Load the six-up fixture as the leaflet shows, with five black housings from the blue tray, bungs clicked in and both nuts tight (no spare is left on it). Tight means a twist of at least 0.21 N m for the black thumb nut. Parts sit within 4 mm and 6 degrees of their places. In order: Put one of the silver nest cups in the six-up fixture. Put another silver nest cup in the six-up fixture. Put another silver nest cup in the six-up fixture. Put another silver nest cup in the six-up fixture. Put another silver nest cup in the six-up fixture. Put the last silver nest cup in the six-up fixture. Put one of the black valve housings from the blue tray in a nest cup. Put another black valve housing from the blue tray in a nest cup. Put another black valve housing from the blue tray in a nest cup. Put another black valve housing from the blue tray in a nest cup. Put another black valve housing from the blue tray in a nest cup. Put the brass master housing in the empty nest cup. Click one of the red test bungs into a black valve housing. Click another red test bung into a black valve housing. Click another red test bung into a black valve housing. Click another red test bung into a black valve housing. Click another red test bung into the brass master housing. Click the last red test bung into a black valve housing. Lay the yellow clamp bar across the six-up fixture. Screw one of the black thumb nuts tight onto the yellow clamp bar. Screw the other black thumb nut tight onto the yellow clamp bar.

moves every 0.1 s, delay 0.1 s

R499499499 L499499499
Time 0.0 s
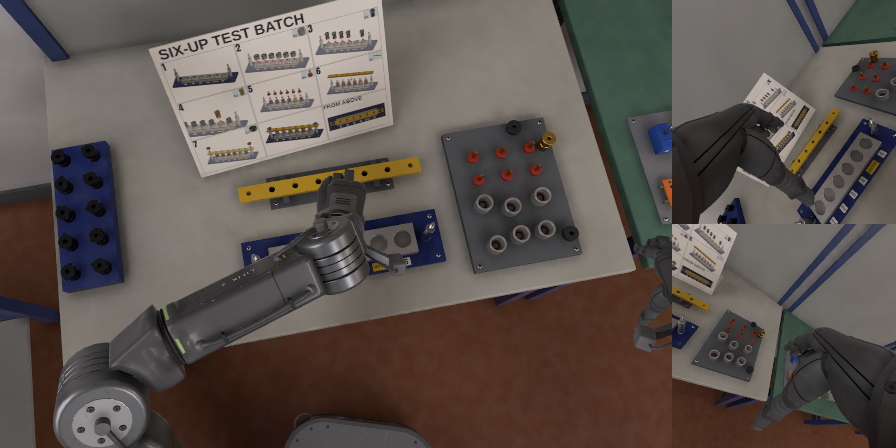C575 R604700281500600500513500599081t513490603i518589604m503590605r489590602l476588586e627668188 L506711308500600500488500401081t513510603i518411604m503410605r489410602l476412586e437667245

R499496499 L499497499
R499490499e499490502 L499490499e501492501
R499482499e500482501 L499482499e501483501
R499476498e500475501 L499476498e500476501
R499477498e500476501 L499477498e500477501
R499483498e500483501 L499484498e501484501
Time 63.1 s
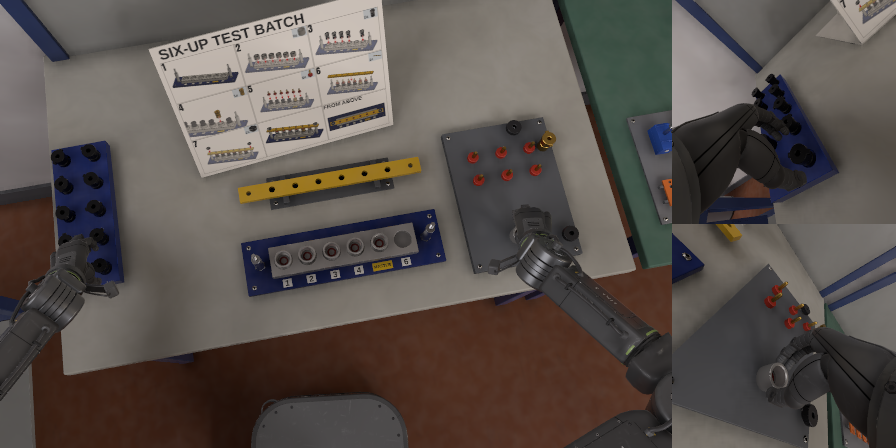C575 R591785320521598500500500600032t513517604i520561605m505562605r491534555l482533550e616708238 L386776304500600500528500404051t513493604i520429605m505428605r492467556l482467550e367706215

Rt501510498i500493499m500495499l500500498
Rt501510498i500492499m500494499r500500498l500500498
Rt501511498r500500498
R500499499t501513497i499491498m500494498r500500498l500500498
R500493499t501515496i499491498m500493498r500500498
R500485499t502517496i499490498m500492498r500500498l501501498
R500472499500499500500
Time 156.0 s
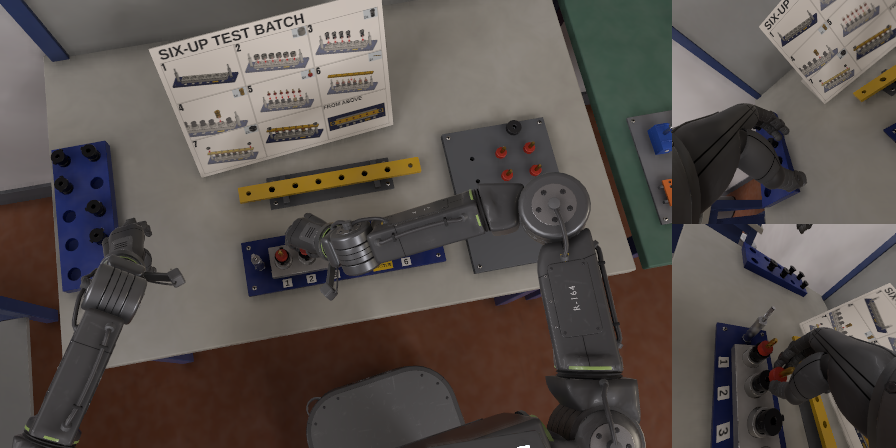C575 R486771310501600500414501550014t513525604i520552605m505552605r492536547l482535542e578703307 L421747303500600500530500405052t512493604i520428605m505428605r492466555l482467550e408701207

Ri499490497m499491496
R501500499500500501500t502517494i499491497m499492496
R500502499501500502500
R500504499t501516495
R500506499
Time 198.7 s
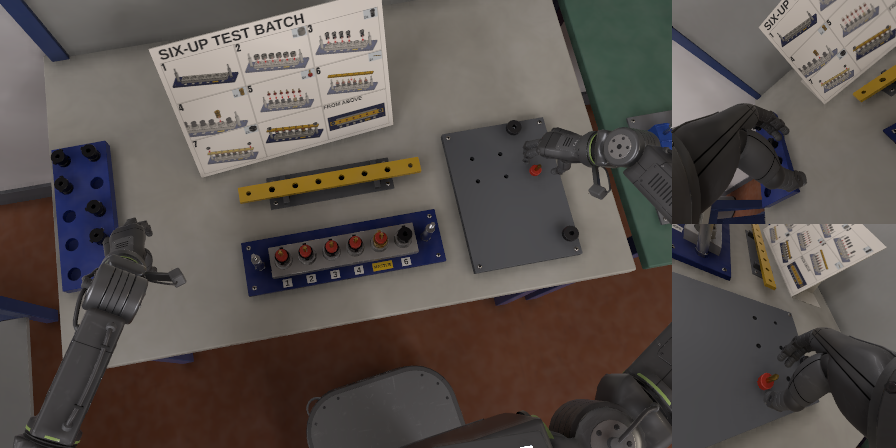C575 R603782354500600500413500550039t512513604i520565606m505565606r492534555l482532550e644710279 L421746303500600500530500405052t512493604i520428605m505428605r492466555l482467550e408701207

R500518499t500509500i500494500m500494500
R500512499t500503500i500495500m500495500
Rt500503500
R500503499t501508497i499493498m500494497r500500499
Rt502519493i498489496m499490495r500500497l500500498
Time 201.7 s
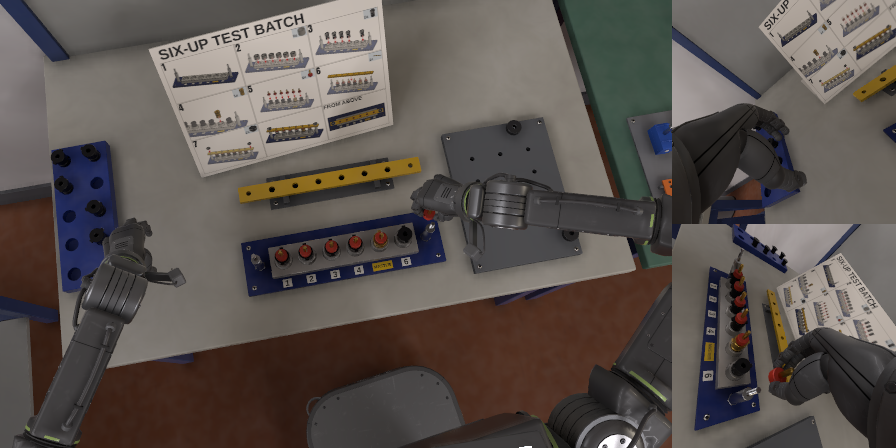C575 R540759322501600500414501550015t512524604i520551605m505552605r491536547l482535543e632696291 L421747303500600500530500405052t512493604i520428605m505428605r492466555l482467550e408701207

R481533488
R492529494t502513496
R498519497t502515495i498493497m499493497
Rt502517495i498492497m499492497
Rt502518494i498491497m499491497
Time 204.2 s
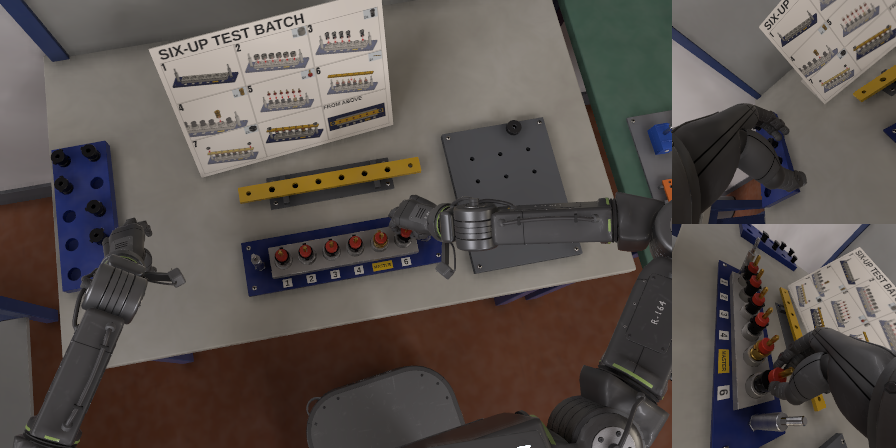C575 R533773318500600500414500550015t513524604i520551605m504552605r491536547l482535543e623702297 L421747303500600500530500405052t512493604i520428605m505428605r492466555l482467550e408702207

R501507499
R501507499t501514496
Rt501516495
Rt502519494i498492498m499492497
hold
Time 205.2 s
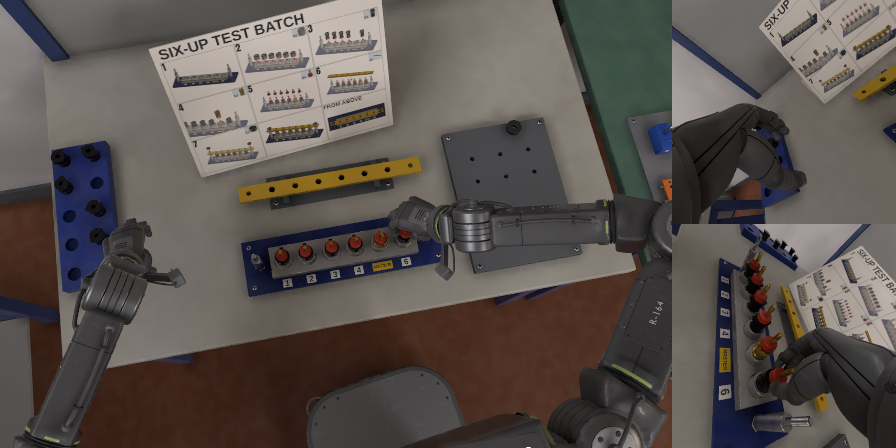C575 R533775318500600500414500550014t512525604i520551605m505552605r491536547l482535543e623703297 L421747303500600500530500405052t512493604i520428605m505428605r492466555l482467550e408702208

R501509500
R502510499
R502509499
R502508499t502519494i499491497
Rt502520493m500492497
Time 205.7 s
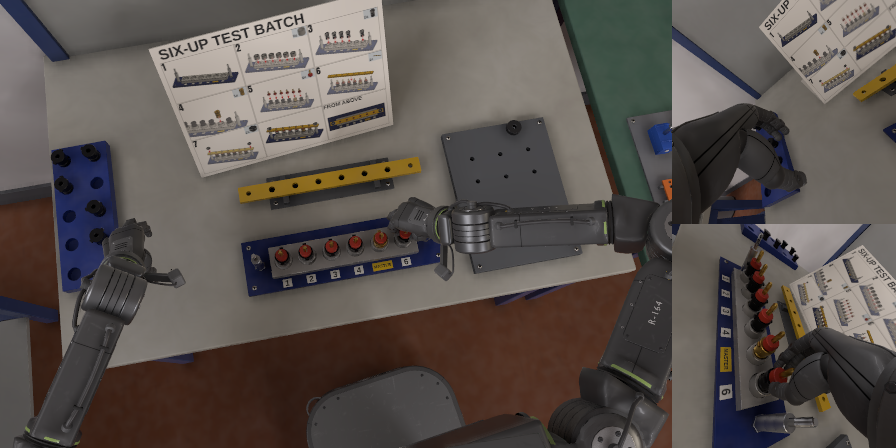C575 R533776318500600501413499550015t512524604i519551605m505551604r491536547l482535543e623704298 L421746303500600500530500405052t512493604i520428605m505428605r492466555l482467550e408702208

Rt502522492i499491497
Ri498490496m500490496
Rt503522492i498489496
Rt503523492
R502505500t501512497i499495499m500495499 L504501503
R502502500t500501500i500501500m500500501 L509503507
R502500499500500500500t500499500i500501500m500501500 L517506514500501500500
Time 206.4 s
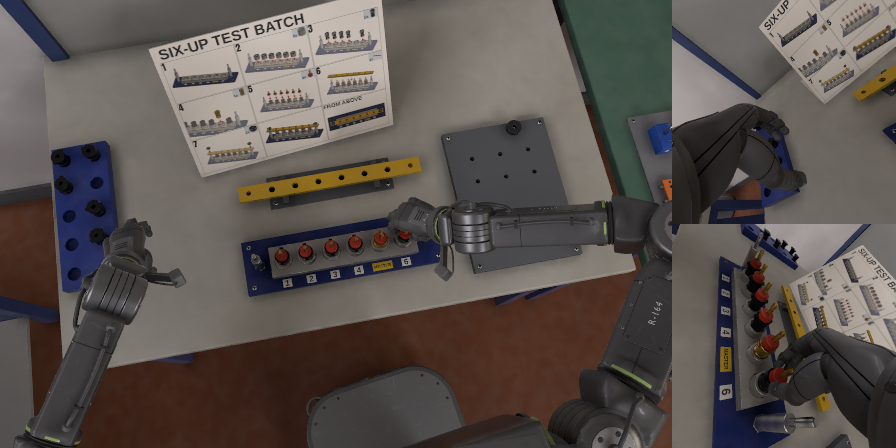C575 R533776318500600501414499550015t512524604i520551605m505551604r491536547l482535543e623704298 L421747303500600500530500405052t512493604i520428605m505428605r492466555l482467550e408702208

Rt500499500i500502500m500502500 L525509521
R501495499t500499500i500502500m500503500 L534512528500502500500e507496536
R501488499t500498500i500503500m500503500 L542515534500503500500e511495545
R501476500500501501500t500491500i500511500m500511501r500499503l500499503 L548517539500503500500
R501464501500502500500t500487500i500515500m500515501 L551519542500504500500
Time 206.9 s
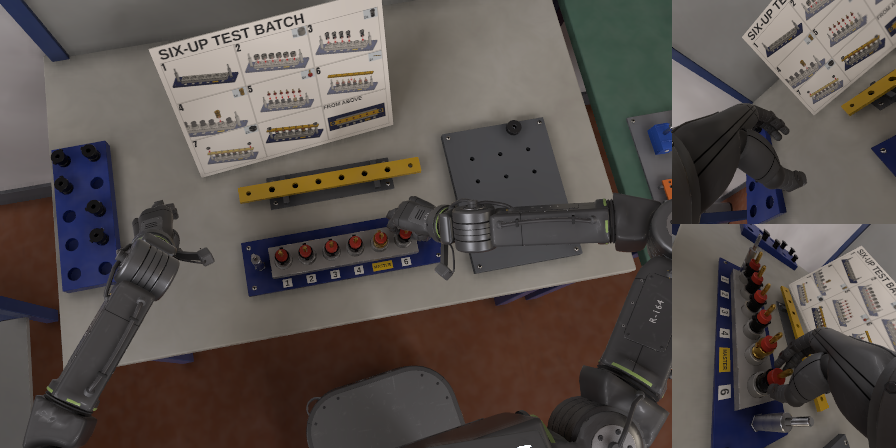C575 R533773318500600501414499550024t512519604i520556605m505556604r491536547l482535543e624702297 L434752315500600500527499404052t512493604i520428605m505428605r492466555l482467550e411700223

R499461511500506500500t500487500i500515500m500515501r500498506l500498505e500479498 L553520543501504500500
R495468527500513500500t500492500l500499503e491480503 L553521544501504500500
R492479541500520500500m500505500r500500503 L553523544501504500500
R491488549500524500500i500502500m500502500r500500503l501500501 L552525543501504500500
R491494550500525500500r500500502l501500501 L550529542501504500500e538515550
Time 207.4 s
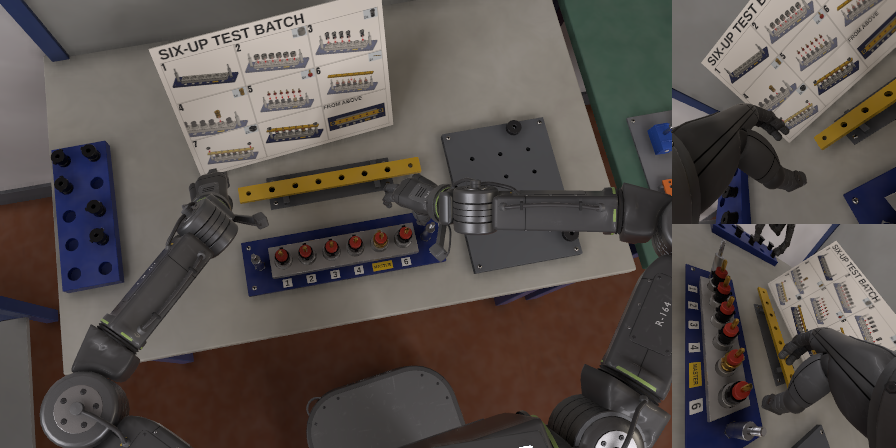C575 R532762327500600500422500562051t512507604i520571605m505571605r492534553l481533548e622697297 L452760331500600499522499403052t512493604i520428605m505428605r492466555l482467550e419702240

R491497549500526500500l501500501e481500510 L547534539501503500500e541518547
R492501548500526500500r500500501l500500501e470503513 L540540531501503500500
R491505547501526500500l500500502e467505513 L528544521501503500500
R491515542501526500500e465510513 L516544512
R492526534501526500500e466517512 L507539505
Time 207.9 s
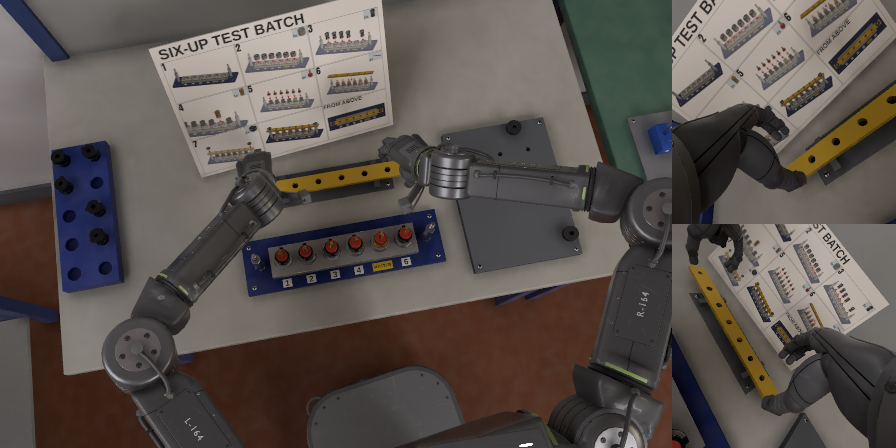C575 R529762347500600499448501585052t512507604i520572605m505572605r492534555l482533550e611697302 L468774344500600499518499402052t512493604i520428605m505428605r492466555l482467550e434709257

R495537524501526500500e466522511 L502529501
R497546514501525500500
R499547506501521500500
R500542502501515500500
R500531499501509500500
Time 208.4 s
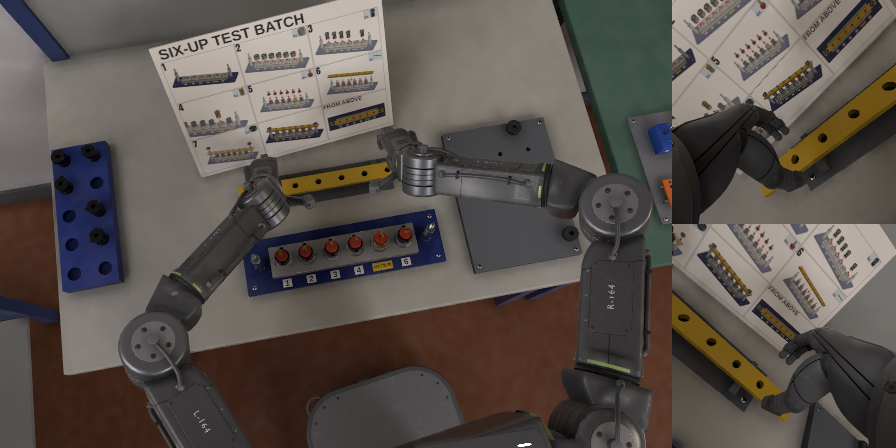C575 R527777355500600499477501597052t512507604i520572605m505572605r492534555l482533550e600704306 L469783345500600500517500402052t512493604i520428605m505428605r492466555l482467550e437715259

R501519499
hold
hold
hold
hold
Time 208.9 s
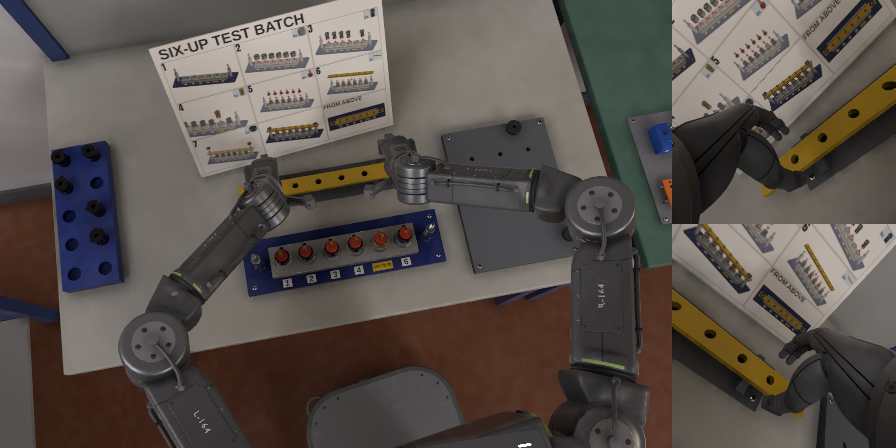C575 R527784355500600500483500599052t512507604i520572605m505572605r492534555l482533550e597709307 L469783345500600500517500402052t512493604i520428605m505428605r492466555l482467550e437715259

hold
hold
hold
L500500498
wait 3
R499505498t500503500i500497500m500497500 L499505499t500497500i500503500m500503500
R497511498500500499500t500509500i500491500m500492500 L498511499501500501500t500491500i500508500m500508500
R497515498t500512500i500487500m500488500 L498515499t500488500i500512500m500512500
R498515498t500512500i500489500m500488500 L499516499t500488500i500512500m500512500
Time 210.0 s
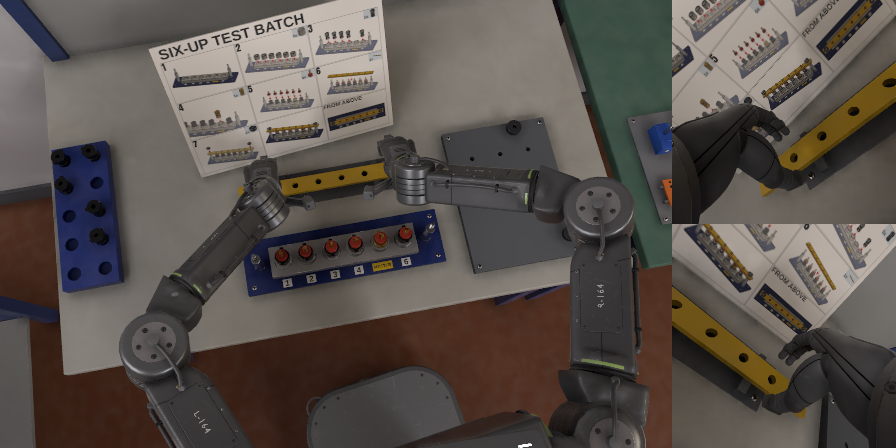C575 R527785355500600500483500599047t512509604i520569605m505569605r492534555l482533550e596710307 L468785345500600500517500402047t513491604i520431605m505431605r492466555l482467550e437716259

R500512499t500503500i500499500m500499500 L499512499t500497500i500501500m500501500
R501508499t501509498i499497499m500496498r500500499l500500498 L500509499500500500500t501493499i499503499m500502499r500500499l500500499
R501505499t502517495i499492498m500493497r500500497 Lt501493498m500502499r500500498l500500498
Rt502521494i499489498m499490497l501500498 Lt501490498i499505499m500505499
Rl501501498 Lt501490498i500505499m500505499r500500498l500500498
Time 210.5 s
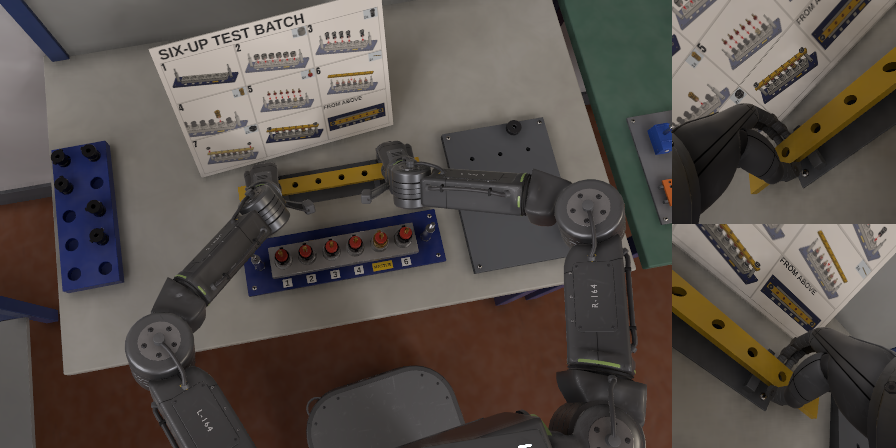C575 R526790355500600500483500599027t513520604i520560605m506560604r492534554l482533549e595713307 L468790345500600500517500402029t513481604i519440605m505440605r492466554l482467549e438719259

Rt502520494i499489498m499490497r500500498 Lt501489498i500506499m500505499r500500498l500500498
Rm500490497r500500498l501500498 Lt501488497i500506499m500506498r500500498
R500500499r500500498l500500498e498498500 L501499499t501486497i499507499r500500498l500499498
R500494499r500500498e497495501 L501494499t501485497m500507499
R500487499e499492501 L501486499500501500500t501484496i499508498m499507498r500499498
R500474497r500500498l500500498e505486500 L501474497t502482495i499509498m499509497l500499499
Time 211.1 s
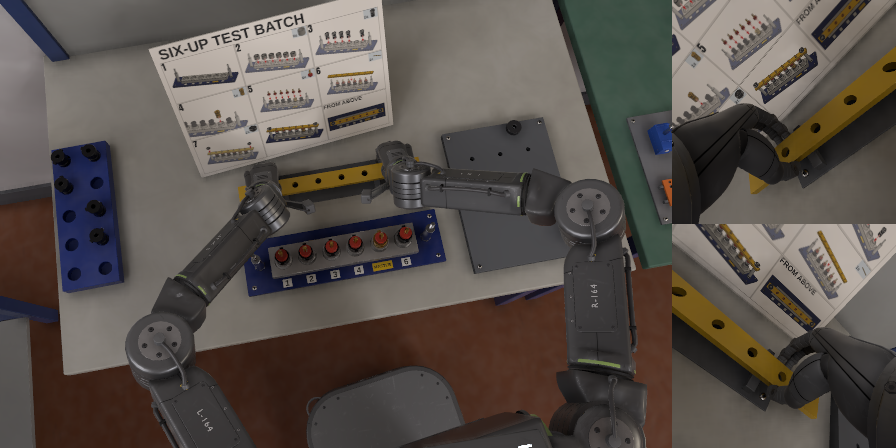C575 R526789355501600500483500599027t513520604i520559605m505559605r492534550l482534545e594712307 L468789345500600500517500402027t513480604i520440605m506440605r492466551l482466546e438719259

R501462494e508480500 L501462494t502481495i499511498m499510497l500499498
R502450491 L502451490t502480495m500510497r499499498
R502443487t501520494r500501499l500501499 L503443487t502479493i499511497m500511496
R503441480e514469496 L504441480
R505444471e516468494 L506443472
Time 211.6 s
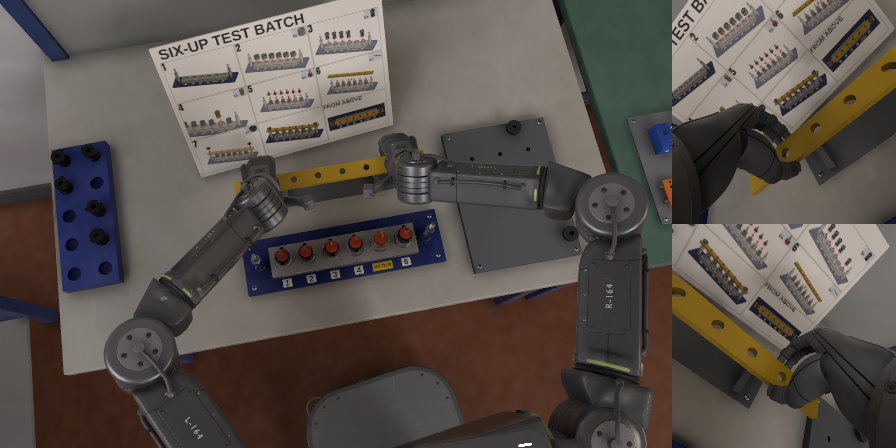C575 R527771352500600500483500599027t512520604i520559605m505559605r492534548l482534543e600702306 L469771342500600501517501401027t513480604i519441605m505441605r491464548l482465544e432709256

R507454459500500500500e518472493 L508454459e480473479
R509466448t502520494r500501499e518477492 L509466449e477479474
R510480441e514476492 L511480441e477486472
R511490438e508474493 L511491438e480493471
R511498441e502474493 L511499441
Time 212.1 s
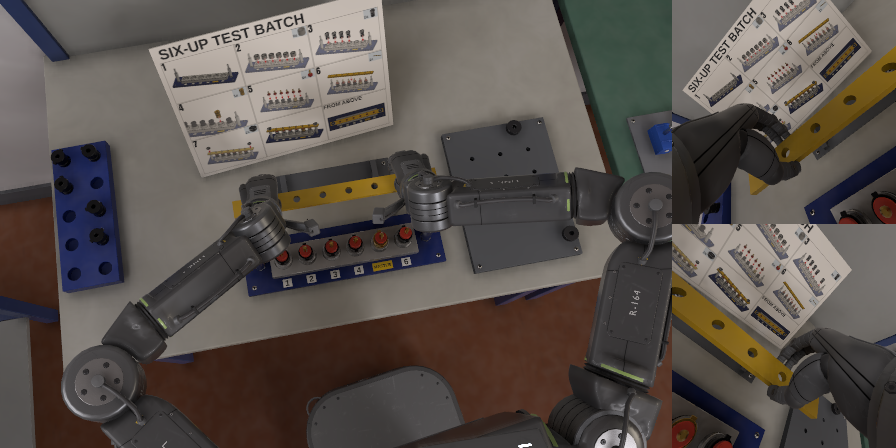C575 R529759336500600501483499599027t512520604i520559605m505559605r492535547l482535543e606694304 L472759326499600501517501401027t512480604i519441605m505441605r491464548l482465544e425702248

R510502447e500484496 L510503447
R508507460e498492498 L508507460
R505509474 L505510474
R503508485 L503509486
L502505493
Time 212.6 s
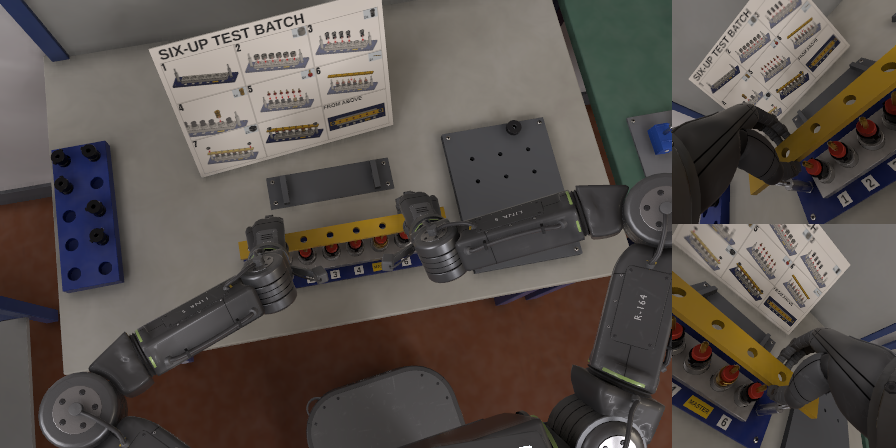C575 R532761319500600500483500599027t512520604i520559605m505559605r492536547l482535543e607688302 L475761309500600501517501401027t513480604i519441605m505441605r491464548l482465544e419702240

R501502496
hold
hold
hold
R500502499 L501501498
R500504499 L501504498
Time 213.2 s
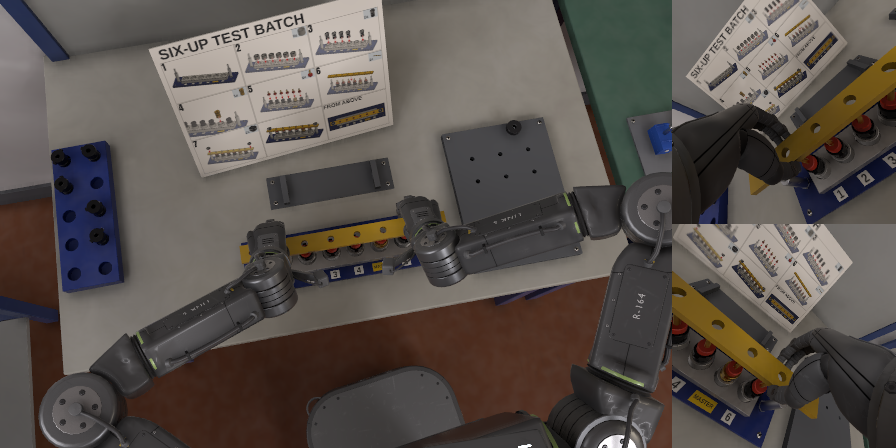C575 R533761318500600500483500599027t512520604i520559605m505559605r492536547l482535543e607688302 L475762308500600500517500401027t513480604i519441605m505441605r491464548l482465544e419703240

R501506498 L501506497
R501507498 L501507498
R501507498 L501507498
R500507499 L501507499
R500508499 L500508499
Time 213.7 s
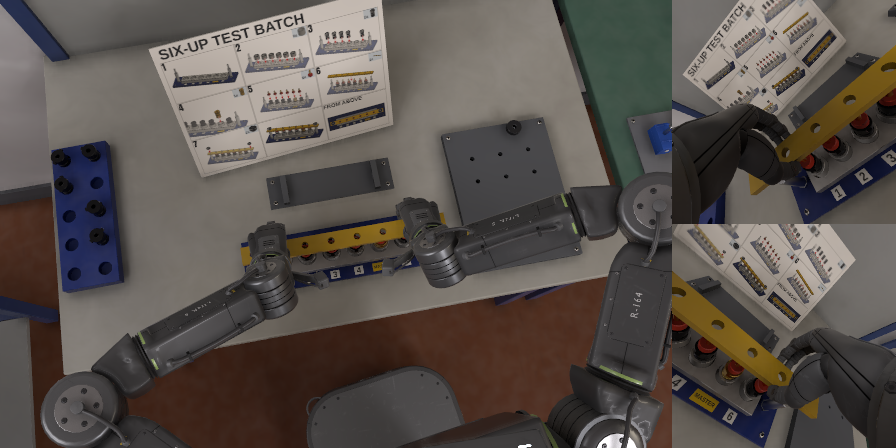C575 R533764318500600500483500599027t512520604i520559605m505559605r492536547l482535543e606690303 L475764308500600500517500401027t513480604i519441605m505441605r491464548l482465544e419704240

R500510499 L500510499
R500512499 L500512499
R501513499 L501513498
R501514499 L501514499
R501513499 L501513499
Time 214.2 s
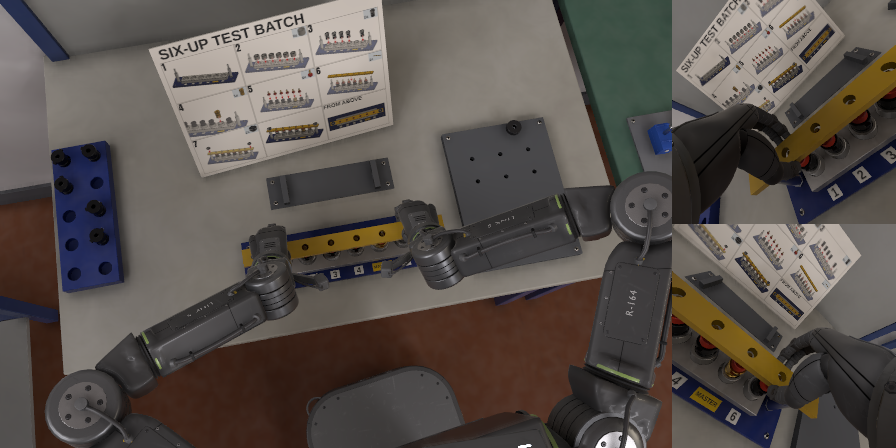C575 R533768318500600500483500599027t512520604i520559605m505559605r492536547l482535543e605693303 L475768307500600500517500401027t513480604i519441605m505441605r491464548l482465544e419706240

R500511499 L501511499
R500508499 L500508499
R500505499
hold
hold
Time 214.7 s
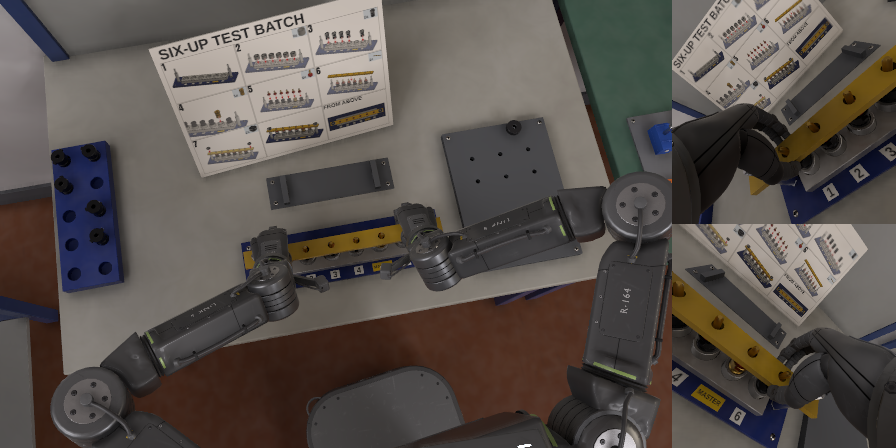C575 R533773318500600500483500599027t512520604i520559605m505559605r492536547l482535543e604696304 L475773308500600500517500401027t513480604i519441605m505441605r491464548l482465544e419709241

hold
Rt501510498i499494499m500495499 Lt500489498i500506499m500506499
Rt500501500i500499500m500499500 Lt499500500i500501500m500501500
Rt500499500i500501500m500501500 Lt500501500i500499500m500499500
R500498499t500499500i500502500m500502500 L500498499t500501500i500498500m500498500
R500491499t500498500i500502500m500502500e499492499 L500492499t500501500i500498500m500498500e500493501
R501482500t500498500i500503500m500503500 L500483499t500502500i500497500m500497500
R504472505t500491500i500508500m500508500r500500502l500500501 L501470499t500509500i500492500m500492500r500501502l500500501
R509466513t500489500i500511500m500510500r500499503l500499504 L500459498t500511500i500491500m500490500r500501504l500500503
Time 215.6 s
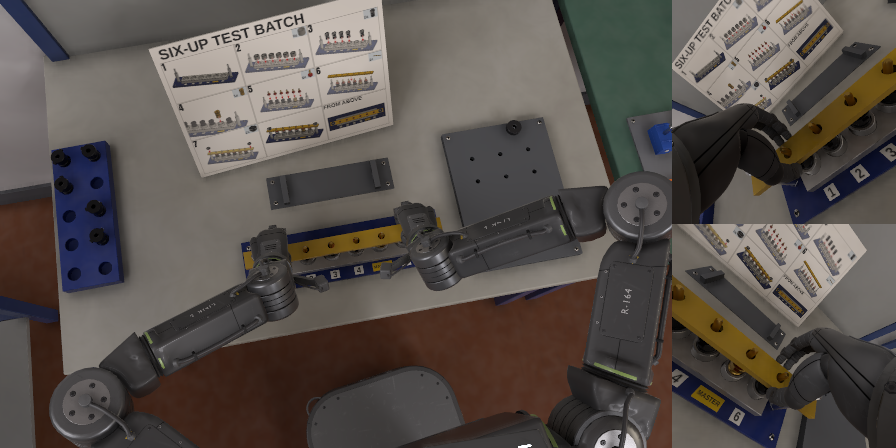C575 R532771318500600500483500599033t512517604i520562605m505562605r492536547l482535543e604694304 L475771308500600500517500401033t513483604i520438605m505438605r491464548l482465544e419708240

R518470530500499500500r500497504 L495449496t500508500i500492500r500501503
R526478546500498500500t501495500r500499505l500499502e532491486 L486444493500499500500i500496500l501502504e491473482
R534486558500497500500i500501500m500502500l500500501e533497486 L470452488500498500500r500500502e485478467
R538491563500496500500l500500501e531501487 L453464482500496500500e481486453
R542494564501496500500r500500502e529504487 L441478477500495500500l500500502
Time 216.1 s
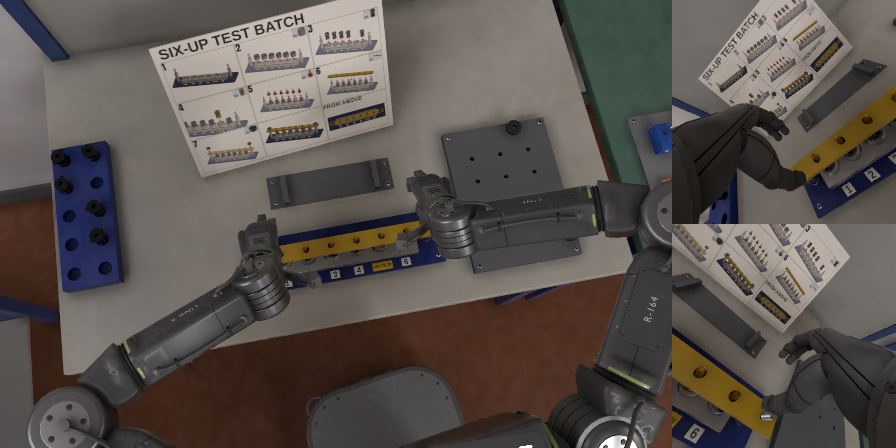C575 R541761333500600499481501598054t513506604i520573605m506572605r492534553l482534547e617689298 L469752305500600501518501402052t512493604i520429605m505428605r491466552l482467548e415698231

R545495562501496500500l500500501e528511488 L435486474500494500500r500500502
R550497559501496500500r500500502l501499503e526516489 L433492473499494500500
R555499555501496500500e524516489 L433494473499494500500
R560500551501496500500e521512489 L436496474499495501500r500500501
R564502546501496500500 L440496476500495501500
